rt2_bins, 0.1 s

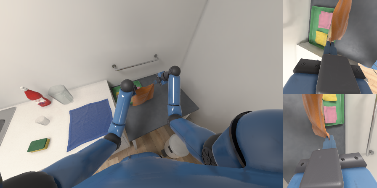R 648 -228 1054, 44 37 -82, 80 26 54, 2. L 581 -24 1052, 50 -11 -86, -85 -27 -46, 2. Base. Head -10 52. Camera 104 -13 1630, 60 -11 -79, -17 -98 0

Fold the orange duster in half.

0 128 128 126 128 128 128 247 128 128 126 128 128 128 246 128 128 128 128 128
